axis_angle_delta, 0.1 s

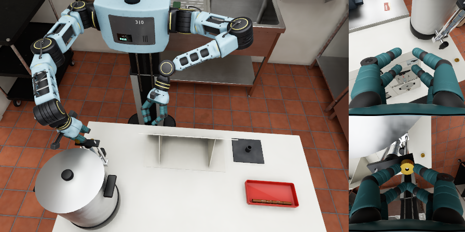R 582 -153 1200, -20 5 -98, -25 -97 1, 17, tips 19 -16 130, 19 17 130, -19 5 126, -19 -5 126. L 491 117 1198, 66 -25 -71, -35 -94 1, 17, tips 19 17 131, 19 -17 131, -19 -17 131, -19 17 131. Base. Camera 1007 218 1984, -57 -1 -82, -5 100 3

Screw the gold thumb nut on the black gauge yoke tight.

right position: 0.1 0.1 0.1; rotation: 0.12 -0.06 -0.99 2.9; gripper: 0.2; thumb: 0.0 3.1 -1.8; index: 0.0 -4.4 -3.4; middle: 0.0 -3.0 -2.5; ring: 0.0 3.1 -2.4
left position: 0.0 0.0 0.0; gripper: 1.8; thumb: 0.0 0.0 0.1; index: 0.0 0.0 0.0; middle: 0.0 0.0 0.0; ring: 0.0 0.0 0.0
base: 0.0 0.0 0.0
